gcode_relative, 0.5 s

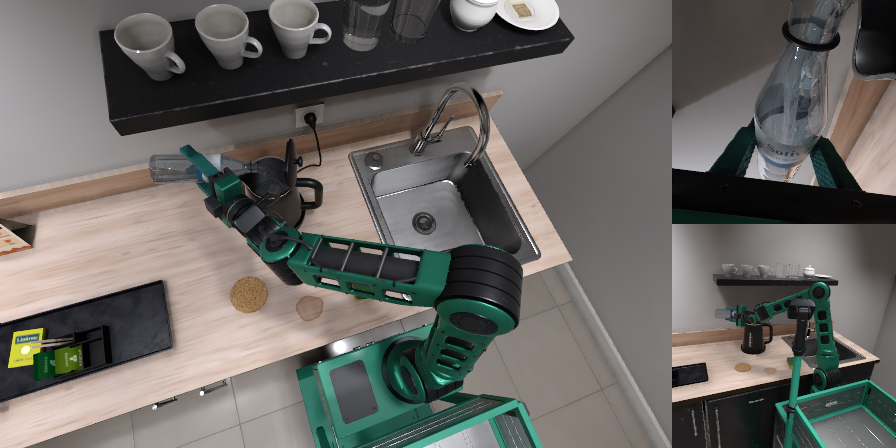R 858 363 263, 88 45 -16, -23 10 -97, 60. Camera 376 246 970, 32 -20 -92, -31 -95 10

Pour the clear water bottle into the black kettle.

G91 G1 X-1.1 Y-0.4 Z2.3 A2.0 B-0.4 C0.0 S54.0
